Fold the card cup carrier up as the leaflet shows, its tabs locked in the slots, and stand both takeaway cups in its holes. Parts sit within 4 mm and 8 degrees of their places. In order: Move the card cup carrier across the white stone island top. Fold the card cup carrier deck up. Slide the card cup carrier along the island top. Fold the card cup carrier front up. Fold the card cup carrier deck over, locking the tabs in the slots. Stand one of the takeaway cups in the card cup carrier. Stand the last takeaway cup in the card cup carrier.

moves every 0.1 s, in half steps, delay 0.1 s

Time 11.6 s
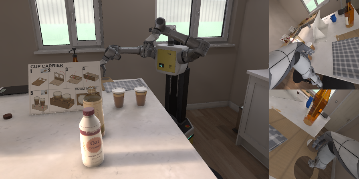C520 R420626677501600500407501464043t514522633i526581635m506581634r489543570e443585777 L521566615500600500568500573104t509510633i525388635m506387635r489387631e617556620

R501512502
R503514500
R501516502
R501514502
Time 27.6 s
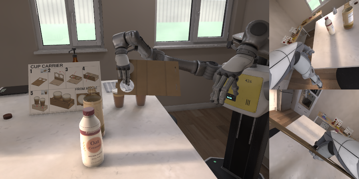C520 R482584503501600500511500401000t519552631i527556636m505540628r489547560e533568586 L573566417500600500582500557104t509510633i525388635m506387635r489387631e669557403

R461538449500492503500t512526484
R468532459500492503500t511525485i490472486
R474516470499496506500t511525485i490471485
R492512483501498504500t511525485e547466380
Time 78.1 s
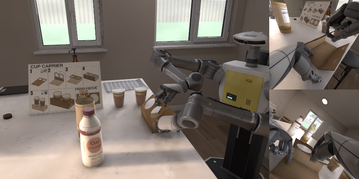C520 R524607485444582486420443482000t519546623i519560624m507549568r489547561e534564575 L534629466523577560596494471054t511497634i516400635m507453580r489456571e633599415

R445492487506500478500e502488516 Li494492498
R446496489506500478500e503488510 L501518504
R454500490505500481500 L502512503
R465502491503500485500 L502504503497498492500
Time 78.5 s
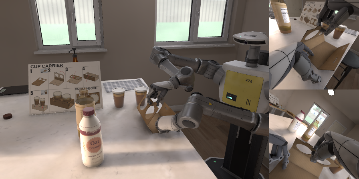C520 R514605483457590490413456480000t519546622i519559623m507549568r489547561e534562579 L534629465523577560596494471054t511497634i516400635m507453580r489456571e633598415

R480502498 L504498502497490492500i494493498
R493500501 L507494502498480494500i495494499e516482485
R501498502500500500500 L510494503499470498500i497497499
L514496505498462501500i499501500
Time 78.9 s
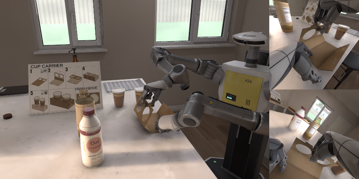C520 R509606482463593491410462479000t519546622i519559623m507549568r489547561e534562580 L534628466521577561597491478057t511497634i513394634m507453580r489456571e635597413

L513496507500458503500i500504500
L512498509501458504500i503506501
L509500508501462504500i504506501
Rt501507497i501493497 L502502506501468504500
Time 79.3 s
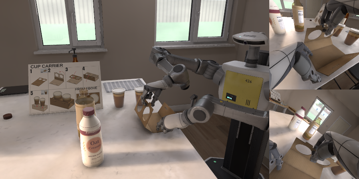C520 R509606482464593491410463479000t519546622i519559623m507549568r489547561e534562580 L535628467501577564600493507055t511497634i512397634m507453580r489456571e645593407

Rt500502499i500498499 L490504503501480502500
Rt500499500i500501500 L484508499501490502500
L486512498
Rt500499500i500501500 L492516499
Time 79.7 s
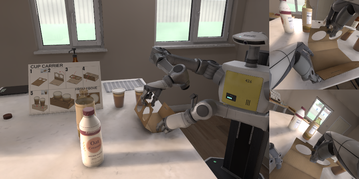C520 R509606482463593491410463479000t519545622i519560624m507549568r489547561e534562580 L533629467489577563597495523054t511497634i516401635m507453580r489456571e646594406

L497516500
Rt500497499i500503499 L501518502t500499500
Rt498491499i499508499m500499504r500498504 L500518503e491498505
R500500500t498488500i499510500m500498508r500497507 L500518503i497497500e491498505
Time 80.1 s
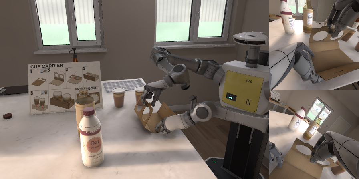C520 R509606482463593491410462479000t519544622i519562624m507549568r489547561e534562580 L532629467487576563597497523053t511497634i518403635m507453580r489456571e646596406

R503492500500500497500t498488500i498509500m500498508r500497507 Le495508504
R507482502501500494500i499504500m500499507r500499506
R508470504503500490500i500501500m500500505r500499504 Lt500498500i496495499
R502464503503498485500
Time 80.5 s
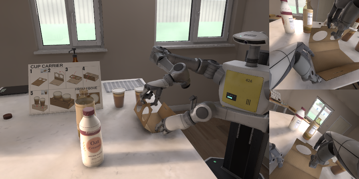C520 R510604482465593492409464479013t516531622i518572623m507547576r489544568e534560580 L532629467487576563597497523053t511498634i518404636m507453580r489456571e646595406

R484462499506496478500r500500502 Lt500498500i495494499
R462466497508496474500r500500501 Lt500497500
R441476493506494472500 Li495494499
R427488488506494472500e504496482
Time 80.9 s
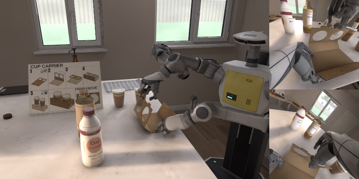C520 R508597482480598495405479476014t516530622i518572623m507547580r489544571e536556581 L532629467487576563597498523053t511498633i518403636m507453580r489456571e646595406

R420496488506494478500 Lt500497501i494493499
R426498489505496484500
R444502493503498490500
R464502495501498494500 Li495491498
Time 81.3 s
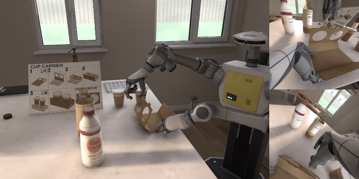C520 R493595480498600499404498472014t516530622i518572623m507547580r489543571e536556576 L532629467487576563597498523053t511497634i517404636m507453580r489456571e646595406

R483502501 Lt500494500i498501499m500500499r500500499
Lt501487500i500508500m500500497r500500497
Lt501482500i500515500m500500496
R500500500 Lt500486500i499511500r500500497
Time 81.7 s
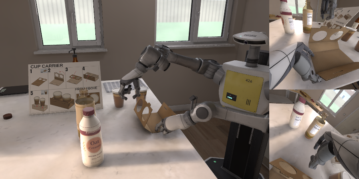C520 R488595479501600500404500471014t516530622i518572623m507547580r489543571e536557574 L532629467487576563597498523052t511497634i518404636m507453579r489456570e646595406

Lt501489500i499509500m500500497r500500497
Lt500494500i498506500m500500497r500500497
Lt500495500i498504500m500500497r500500497
R500498500 Lt500496500i498503500m500500497r500499497
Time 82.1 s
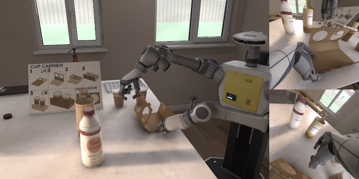C520 R488595479500600500404500471014t516530622i518572623m507547580r489543571e536557574 L531629467487576563597497523046t512492634i519406636m507453575r489456566e646595406

Lt500497500i498502500r500499499
Lt500498500i498501500m500500501r500499501
R501500502 Lm500500503r500500503
hold
Rt500499502i499502503m499500502 Lm500500503r500501503
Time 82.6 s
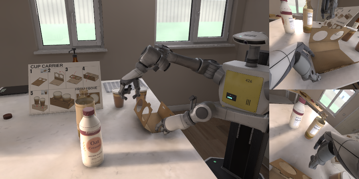C520 R488595479500600500404500471014t516530622i518572623m507547580r489543571e536557574 L531629467487576563597497523046t512492634i519406636m507453574r489455565e646595406

Rt498491509i500513510m499501517r500499508
Rt495476513i502528513m498520542r499505534 Lm500500502
Rt494467510i503533508m498545551r498530555
Rt495471503i506523502m500556537r497565550
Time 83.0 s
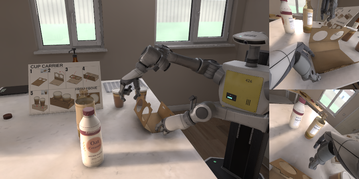C520 R489595479500600500404500471030t514521631i518586634m506548598r490542582e536557574 L531629467487576563597497523046t512492634i519406636m507453577r489456568e646595406

Ri506513498m502543514r498559528
Rt499492498m502525501r502542505
Rm501513500r502516498
Rr502508498
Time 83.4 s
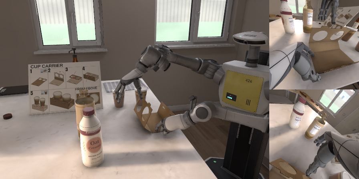C520 R489595479500600500404500471100t509492634i524612635m506605635r487605633e536557574 L531629467487576563597497523046t512492634i519406636m507453577r489456568e646595406

Rt500501500i500498500m500501500r501501499 Lt500499500i498500500
R500508500502498496500m500499500 L501518504499500493500r500500501
R502518499504496492500i500499500r500499500 L501518504501498489500m500500501
R505536496505492484500t500503500i500497500m500497500r500497500 L499516506503496485500
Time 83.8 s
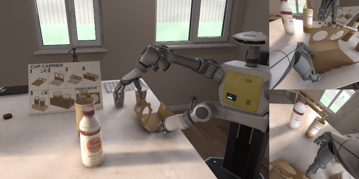C520 R489596479501600500405501470103t509492633i525610635m507611635r488611631e536557573 L531629467488576563597496523046t512492634i519406636m507453577r489456568e645595406

R511550494509488475500t500505501i500497501m500498500 L501516507504494482500
R522556498511490471500t500501500i500498500m500499500r500499500 L501516507504494482500
R533554507511494469500t500502500i500499500m500499500r500498500 L499516506503496485500
R543548513511498469500t500506501i500496501m500498501r500496500e499514483 Lr500500501
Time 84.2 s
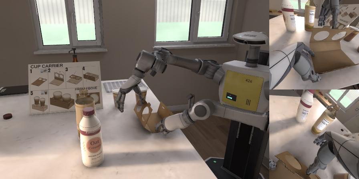C520 R492605478517598507408518465097t510495634i525608636m507609635r488609631e535562569 L531629467489576564596490528047t511493634i520407636m507453578r489456569e644593407

R545544516512500470500t500512501i500493501m500496500r500494500
R544540514510500474500t500514501i500492501m500495500r500495500 Lt500498500
R543538513508500478500t500513501i500493501m500495500 Lm500500501
R541528511507500487500t499510500i500494500m500495500r500496500
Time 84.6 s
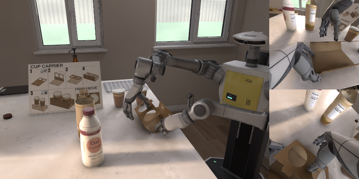C520 R502615481537592514415540466082t511505635i525601636m507605635r489604631e535565568 L531629467490576565595489528047t511493634i520407636m507453578r489456570e643593407

R541514511t499509500i500494500m500495500r500495500
R539502511498500504500t499505499m500496500
R536496510494500512500t499506499i500495500m500494500r500495500
R530496510494500515500t499505498i500494499m500494499r500494500
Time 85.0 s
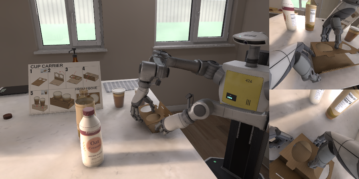C520 R511618483541590516417544467065t513516635i525594637m506599635r489598631e534565571 L531629467490576565595489528047t511494634i520408636m507453579r489456570e643593407

R526496508494500515500t499506498i500493499
R519498505495498509500t499504499i500490499m500494500e501490514
R512498503496498505500t499502499m500493500r500495500e502492509
R507498502498500504500t499499500i500493499r500492500
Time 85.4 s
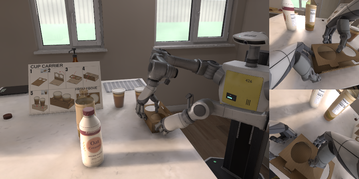C520 R516618485532594512413534465054t514521633i525591636m506593635r489593631e534563577 L531629467490576565595489528047t511494634i520408636m507453579r489456570e644593407

Rt499492501i500498500r500494500
Rt498488501i500502500m500503501r500503500
Rt498488500i500505500m500506501r500508500
Ri500505500m500506501
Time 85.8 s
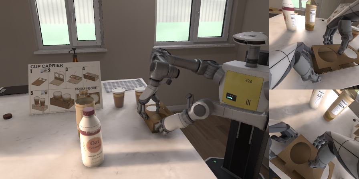C520 R517618485530595512412532465058t513515634i525590636m506588635r489587631e534563578 L531629467490576565595489528048t511494634i520408636m507453579r489456570e644593407

Rm500503500
Rt500498500 L500500500500500500500
hold
hold
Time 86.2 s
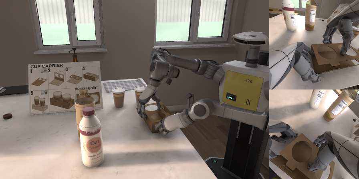C520 R517618485530595512412532465070t512508634i525596636m506594636r489594631e534563578 L531629467489576564595490528048t511494634i519408636m507453579r489456570e644593407

Ri500499500
Ri500498500
L502502503
Rt500501500i500497499 L503512508501500492500
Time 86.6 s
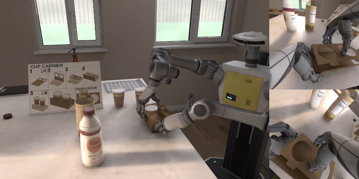C520 R516618485530595512412532465071t512507634i525596636m506594636r489594631e534563578 L531629467489576565595490528048t511494634i518408636m507453579r489456570e644593407

R504498502 L506522511502502486500
Ri501497500 L506526511
Ri501496500
hold
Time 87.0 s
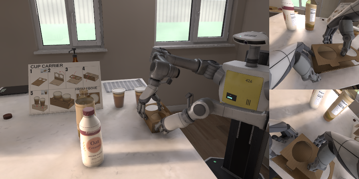C520 R517618485530595512412532465071t512508634i525596635m506594636r489594631e534563578 L531629467491576565595487528048t511493634i519405636m507453579r489456570e643592408

Ri500496500 L503524510501502489500
Ri500496501 L503524510
hold
hold
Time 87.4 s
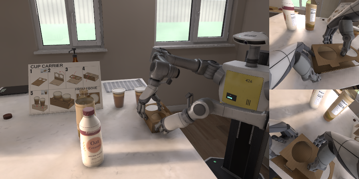C520 R517618485530595512412532465070t512508634i525594635m506594636r489594631e534563578 L531629467491576565595487529048t511493634i520406636m507453579r489456570e643592408

Ri500496500
L501524512503502485500
L500522510505502481500
R500500503500498503500 L499522511506502478500
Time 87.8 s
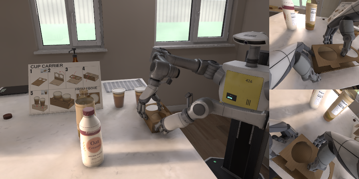C520 R517618485530595512412532465069t512508634i525593635m506594636r489594631e534563578 L531628467492575565595485529048t511493634i520406636m507453579r489456570e643592408

L499520511504502476500
L500520513504502476500
R501502502498500501500 L501520512504502479500
R501502502498500504500i499497500 L501522512502502480500
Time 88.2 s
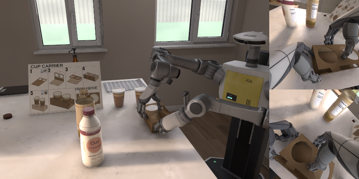C520 R517618485528595512412531464069t512508634i525593635m506594636r489594631e534563578 L530628467497574567593477529050t511496634i520407636m507453579r489456570e640590410

R501502502499500506500 L501522512502502483500
R502504503499500506500 L503522513503502485500
R504504502498500507500
R504504502498500507500
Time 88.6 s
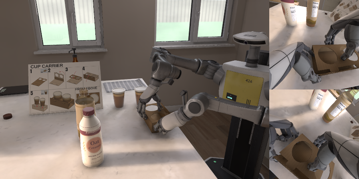C520 R517618485525596511411527464069t512509634i524594635m506594636r489594631e534562579 L530627467499574567592474530050t511497633i520407636m507453579r489456570e639589410

R504506502498500507500 L504524512502504486500
R502506503499500506500t500499500i501496500 L503522510503504485500
R502504503498500504500 L501522512504504482500
L501522512504502479500
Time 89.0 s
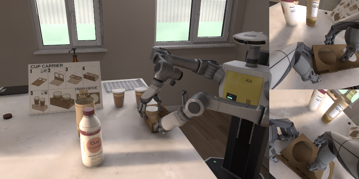C520 R517618485520597510409523464069t512508634i525594635m506594636r489594631e534563580 L530627467500574568592473529049t511495634i520407636m507453579r489456570e638588411

R501500502500500500500 L501520512506502478500
R501500502502500499500 L501520512507502477500
R500500503500500497500 L501520512506502478500
L503520513504502479500
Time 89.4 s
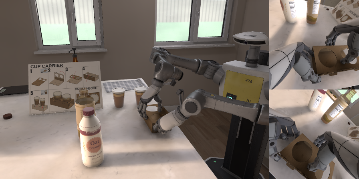C520 R517618485520597510409523464070t512508634i525594635m506594636r489594631e534563580 L529626466505572569589465529051t511497633i520408636m507453579r489456570e636587413

hold
Ri500496501
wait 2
R501502502
Ri500495500
hold
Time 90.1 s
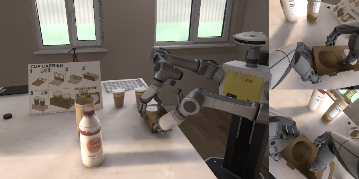C520 R517618485521597510409523464070t512508634i525594636m506594636r489594631e534563580 L529626466507572569588463530051t511497633i520408636m507453579r489456570e634586414

R498500501500500497500 L505524514501504489500
R496498501502500496500t500499500i500497500m500502500r500502500 L507524512501504492500
R494488499t499495500i500502500m500505500r500505500 L507526512502502496500
R494474499500498500500t499492500i500508500m500509500r500509500 L510524513500502500500
R497456502498500507500t498489500i500513500m500510500r500510500 L510518513500504500500e500502500
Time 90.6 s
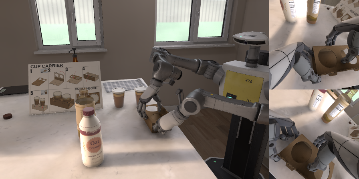C520 R517617485522597510410525464071t511507634i525593636m506596636r489596631e534562579 L529626467505572569589466530050t511497633i520408636m507453579r489456570e636587413

R502442506495500514500t498489500i500512500m500511500r500510500 L510510513500504500500e500498500
R514430515492500519500t498490499i500512499m500511500r500511500 L509500511e497500502
R521426524489500521500i500507499 L506492508502502496500
R517432538489498521500i500504499r500504500 L506488498
